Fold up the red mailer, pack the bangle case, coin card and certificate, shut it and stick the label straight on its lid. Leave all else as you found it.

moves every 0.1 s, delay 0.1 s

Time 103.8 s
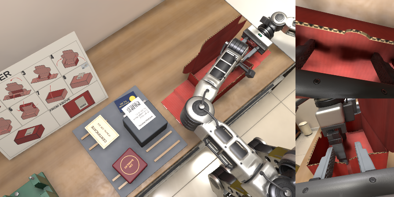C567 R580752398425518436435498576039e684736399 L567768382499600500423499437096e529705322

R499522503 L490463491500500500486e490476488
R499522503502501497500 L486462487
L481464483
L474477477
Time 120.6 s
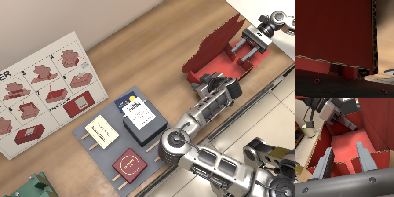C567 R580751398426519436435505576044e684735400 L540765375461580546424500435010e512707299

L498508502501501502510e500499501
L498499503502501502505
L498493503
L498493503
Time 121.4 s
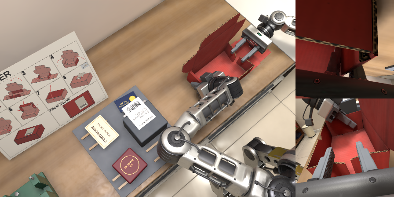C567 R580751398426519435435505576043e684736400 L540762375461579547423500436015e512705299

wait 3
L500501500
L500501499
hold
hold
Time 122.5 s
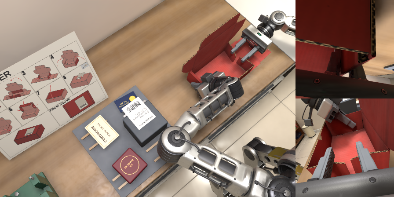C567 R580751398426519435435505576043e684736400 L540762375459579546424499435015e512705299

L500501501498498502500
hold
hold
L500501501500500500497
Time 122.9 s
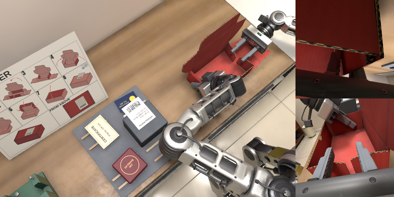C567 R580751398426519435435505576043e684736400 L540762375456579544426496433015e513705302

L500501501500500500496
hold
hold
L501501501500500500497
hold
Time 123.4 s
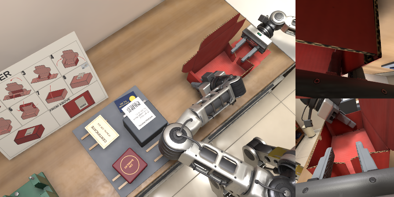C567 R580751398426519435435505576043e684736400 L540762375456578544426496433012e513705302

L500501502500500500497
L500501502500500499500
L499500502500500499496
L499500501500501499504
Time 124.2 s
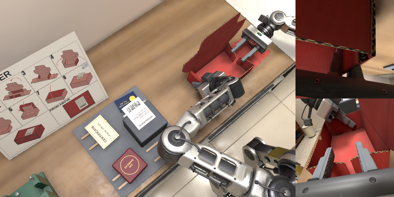C567 R580751398426519435435505576043e684736400 L540762375459579547424499435009e512705299

L499500501500501500490
hold
hold
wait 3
L499505501500500499505
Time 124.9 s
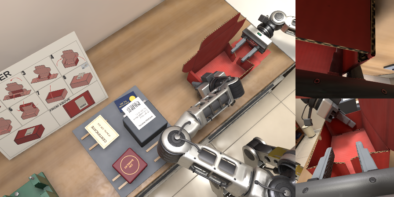C567 R580751398426519435435505576043e684736400 L540762375460579547424499435009e512705299

L499510501
L499513500
L499517500
L499518500499500499505
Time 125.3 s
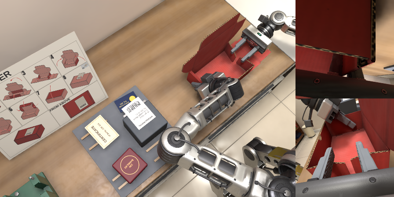C567 R580751398426519435435505576043e684736400 L540763375459578548424500435009e512706299

L499518500
L499520500
L499521500
L499520500499501500500
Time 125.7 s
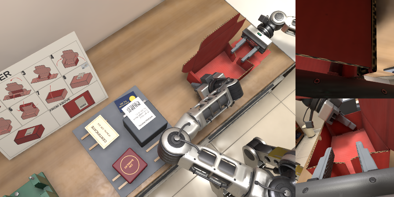C567 R580751398426519435435505576043e684736400 L540764375460578547424500435010e512707299

hold
L499519501
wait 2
L499522501
L499524501
L499524501
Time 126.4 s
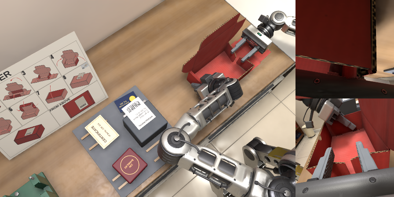C567 R580751398426519436435505576043e684736400 L540765375460579547424500435010e512707299

hold
hold
L499525501
L499527501
hold
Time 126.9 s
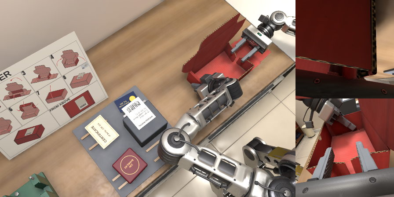C567 R580751398426519436435505576044e684736400 L540765375461580546424500435010e512708299

hold
L499521501e501505502
L499515501501501502510e501502502
L499509502
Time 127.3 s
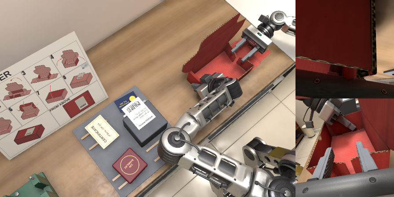C567 R580751398426519436435505576044e684736400 L541765374461580546424500435009e512707299

L499503502
L498497502
L499494502
L499494502
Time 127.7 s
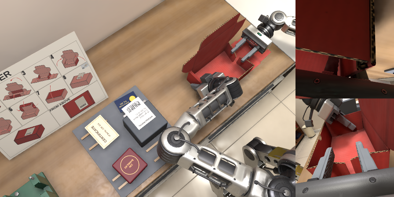C567 R580751398426519435435505576043e684736400 L540764375461580546423500436020e512706299

hold
L499501501501500500495
hold
hold
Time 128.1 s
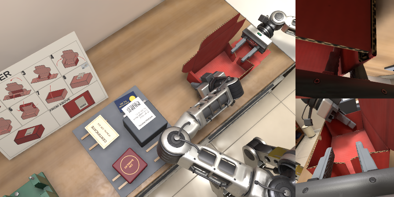C567 R580751398426519435435505576043e684736400 L540762375461579547423500436015e512705299

hold
hold
L499501500498498502500
L499501500497497503500
L499501501498498502500
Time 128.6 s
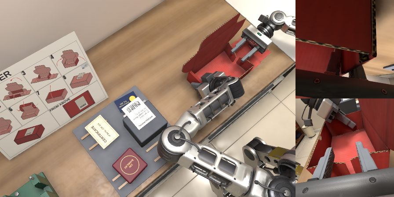C567 R580751398426519435435505576043e684736400 L540762375458579546425498434015e512705300

L499501501499498501500
hold
hold
hold
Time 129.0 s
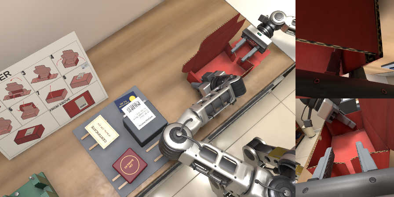C567 R580751398426519435435505576043e684736400 L540762375456579544426496433015e513705302

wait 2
L500501501500500500495
L500501501500501500500
L500501501500501499497
L500501501500501499500
L499501501500501499496
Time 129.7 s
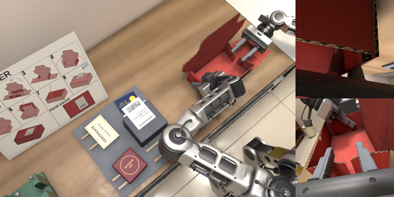C567 R580751398426519435435505576043e684736400 L540762375458579545425498434010e513705300

L499500501501501499504
L499500501501501499504
hold
L499499501500500500500
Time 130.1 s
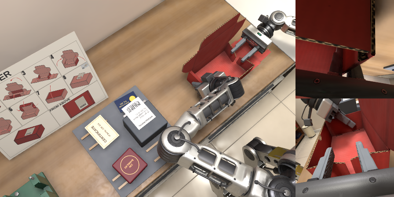C567 R580751398426519435435505576043e684736400 L540762375460579547424500435009e512705299

L499499501500500500490
hold
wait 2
L498505501500500500505
L498510500
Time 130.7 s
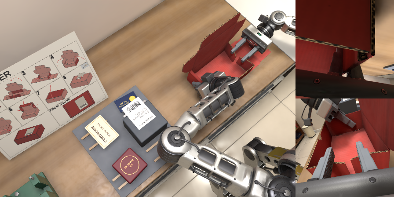C567 R580751398426519435435505576043e684736400 L540762375460579547424500435009e512705299

L499513500
L499517500
L499518500498500499505
L499519500
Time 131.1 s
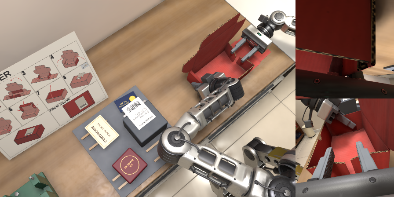C567 R580751398426519435435505576043e684736400 L540763375459578548424500435009e512707299

L499520500
L499520500
L498520500
hold
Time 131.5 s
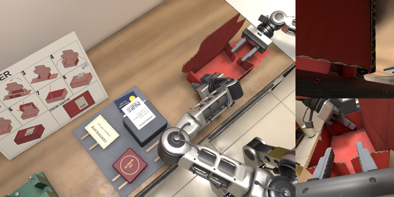C567 R580751398426519435435505576043e684736400 L540764375460579547424500435010e512707299

L498519501
hold
L498519501
L498521501e501506502
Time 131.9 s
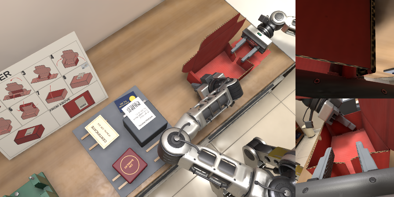C567 R580751398426519436435505576043e684736400 L541764375461579547424500435009e512707299

L498524501
L498524501
hold
hold
L498525501
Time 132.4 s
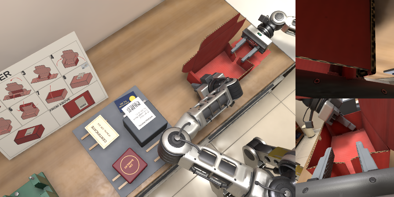C567 R580751398426519436435505576044e684736400 L541765374461580546424500435009e512707299

L498527501
hold
hold
L498520502
L498515502501501502510
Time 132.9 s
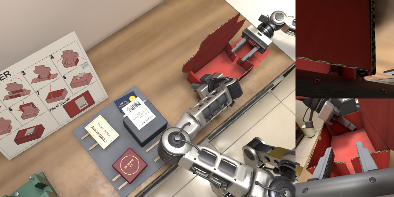C567 R580751398426519436435505576044e684736400 L541765374461580546424501435010e512707299

L498509502
L498503502502500502504
L498497502
L498493502502500503500
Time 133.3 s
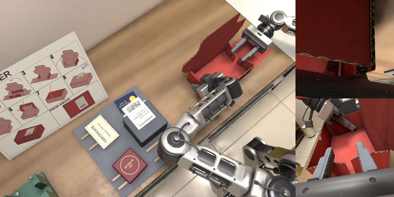C567 R580751398426519436435505576043e684736400 L541765374462580546424500435015e512707299

L498494502
hold
hold
hold
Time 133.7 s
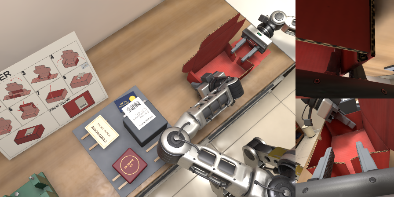C567 R580751398426519435435505576043e684736400 L540762375460579547424500435015e512706299

R500511501499501497503 L500501501499499501500
R500510501499501497504 L500501501498498502500
L500501501498498502500
R500511501500500497500 L499502501498498502500
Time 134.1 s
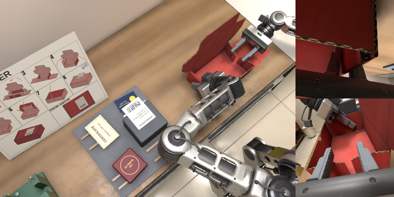C567 R580751398426519435435506576046e684736400 L541762375458579545425498434015e513706300

L499502501
L500502502500500500497
L500502501500500500509
R500510502500501497503
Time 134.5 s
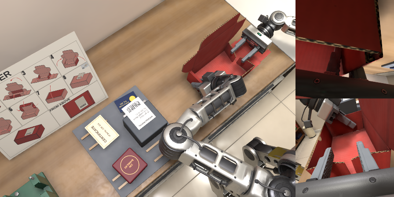C567 R580751398426519435435506576046e684736400 L540762375456578544426496433013e513706302

L500501502
L499501501500500500496e500496500
hold
R501511502 L500501502500500499496
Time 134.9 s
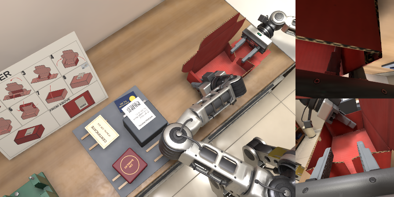C567 R580751398426519435435506576047e684736400 L540762375456578544426496433012e513705302

L500501501500501499500
L499501501501501499496
L499501501501501498500
hold
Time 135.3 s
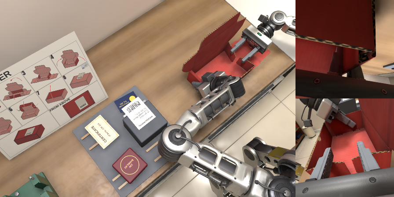C567 R580751398426519435435506576048e684736400 L541762375459578546424499435009e512705300

hold
hold
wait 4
R501511502500500498503 L499501501500500499504
R500510502501500498500 L499501502
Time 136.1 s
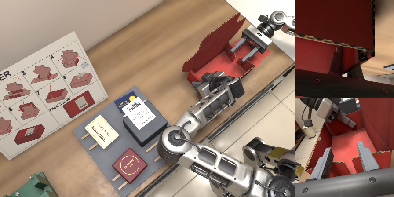C567 R580751398426519435435506576047e684736400 L540762375460579547424499435009e512705299

R500511502502501498500 L499502502499500500500
R500510503502501499500 L500502501499500501500
R500510503502501500503 L500502500499499501500
R501510503502501499500
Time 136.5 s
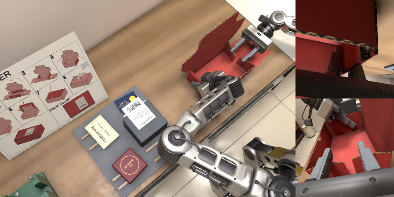C567 R580751398426519435435504576049e684736400 L540762375459579547424499435013e512705300

L499501501500500500497
hold
hold
L499501501500500500497
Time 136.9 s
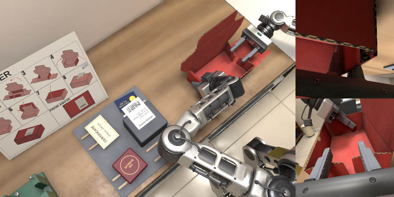C567 R580751398426519436435503576051e684736400 L540762375459579546424499435011e512705300

hold
L500500501500500500500
hold
hold
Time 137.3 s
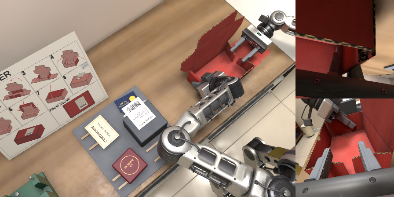C567 R580751398426519436435503576051e684736400 L540762375460579547424500435009e512705299

hold
hold
R501511502
hold
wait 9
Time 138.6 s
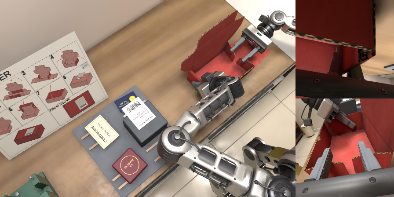C567 R580751398426519436435503576051e684736400 L540762375459579547424499435009e512705300

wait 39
L500500501
hold
hold
L500505501500501499497
L499510502
L499513501499500500505
L499516501
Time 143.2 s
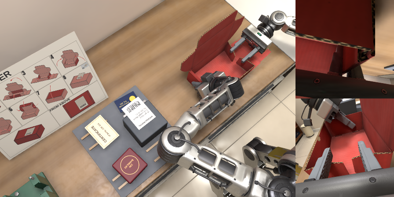C567 R580751398426519436435502576051e684736400 L540762375460578547424500435009e512706299

L499518501
L499518501
L499519501
L499520501
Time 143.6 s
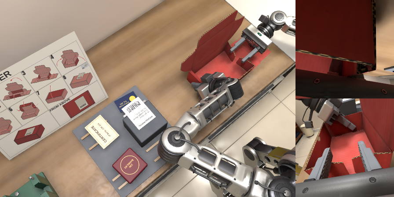C567 R580751398426519436435502576051e684736400 L540764375459578547424500435010e512707300

L499518501500501500505
hold
hold
R501511502501500498500
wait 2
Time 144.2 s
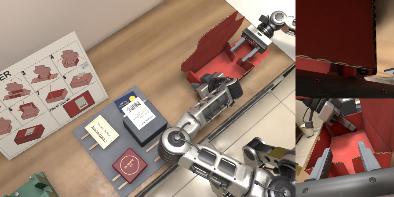C567 R580751398426519436435502576050e684736400 L540765375460579546424500435010e512707300

R501512502501500499500
R501514502501500499496
R501516502502500499500
R501517502
